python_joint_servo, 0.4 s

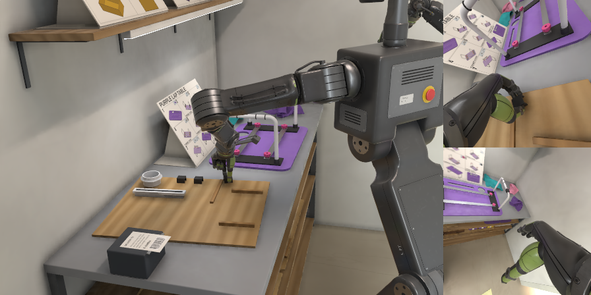R joints 52 78 -7 129 -94 104 -139, 353 -344 410, -1 0 -100, 100 -1 -1, 96, tips 15 -12 123, 21 106 124, 4 106 125, -13 107 122, -28 104 102. L joints 72 71 -111 106 38 -26 51, 440 321 33, 0 0 -100, -95 31 0, 20, tips 15 -31 124, 23 -65 125, 7 -65 124, -9 -40 59, -21 -40 53. Torso joints 463. Base. Camera -905 1011 742, 83 -41 -36, -46 -89 -5
right.servo_j([0.908, 1.369, -0.129, 2.250, -1.637, 1.808, -2.426])
right.gripper.move(0.096)
right.move_thumb(0.015, -0.012, 0.123)
right.move_index(0.021, 0.106, 0.124)
right.move_middle(0.004, 0.106, 0.125)
right.move_ring(-0.013, 0.107, 0.122)
right.move_little(-0.028, 0.104, 0.102)
left.servo_j([1.262, 1.237, -1.936, 1.846, 0.657, -0.446, 0.887])
left.gripper.move(0.020)
left.move_thumb(0.015, -0.031, 0.124)
left.move_index(0.023, -0.065, 0.125)
left.move_middle(0.007, -0.065, 0.124)
left.move_ring(-0.009, -0.040, 0.059)
left.move_little(-0.021, -0.040, 0.053)
torso.move(0.463)
base.move(0.000, 0.000, 0.000)

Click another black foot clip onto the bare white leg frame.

left.servo_j([1.419, 1.282, -1.934, 1.957, 0.880, -0.559, 0.694])
left.gripper.move(0.005)
left.move_thumb(0.020, -0.068, 0.106)
left.move_index(0.020, -0.044, 0.117)
left.move_middle(0.005, -0.047, 0.116)
left.move_ring(-0.010, -0.041, 0.057)
left.move_little(-0.021, -0.041, 0.052)
